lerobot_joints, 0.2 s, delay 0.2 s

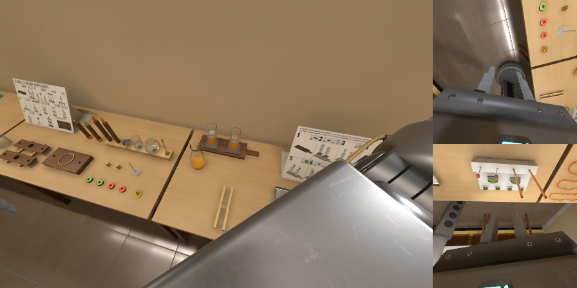R joints -1 108 -107 88 -6 32 -71, -112 -707 266, -35 24 -91, -48 -87 -5, 30. L joints 113 50 -120 103 -75 12 -24, 505 394 383, 0 0 -100, 26 -96 0, 42. Torso joints 925. Base. Head -30 51. Camera 116 -38 835, 54 -31 -78, -50 -87 0
{"right_j1.pos": -1.2, "right_j2.pos": 107.9, "right_j3.pos": -106.9, "right_j4.pos": 88.3, "right_j5.pos": -5.8, "right_j6.pos": 32.4, "right_j7.pos": -71.4, "right_grip.pos": 27, "left_j1.pos": 113.0, "left_j2.pos": 49.9, "left_j3.pos": -119.7, "left_j4.pos": 103.3, "left_j5.pos": -75.3, "left_j6.pos": 11.5, "left_j7.pos": -23.7, "left_grip.pos": 38, "t1.pos": 924.7, "forward.pos": 0.0, "left.pos": 0.0, "turn_left.pos": 0.0, "pan.pos": -29.9, "tilt.pos": 51.2}

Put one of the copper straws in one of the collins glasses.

{"right_j1.pos": -1.2, "right_j2.pos": 101.9, "right_j3.pos": -111.2, "right_j4.pos": 77.9, "right_j5.pos": -4.2, "right_j6.pos": 36.1, "right_j7.pos": -68.9, "right_grip.pos": 27, "left_j1.pos": 113.0, "left_j2.pos": 49.9, "left_j3.pos": -119.8, "left_j4.pos": 103.3, "left_j5.pos": -75.3, "left_j6.pos": 11.5, "left_j7.pos": -23.8, "left_grip.pos": 38, "t1.pos": 924.7, "forward.pos": 0.0, "left.pos": 0.0, "turn_left.pos": 0.0, "pan.pos": -29.9, "tilt.pos": 51.2}
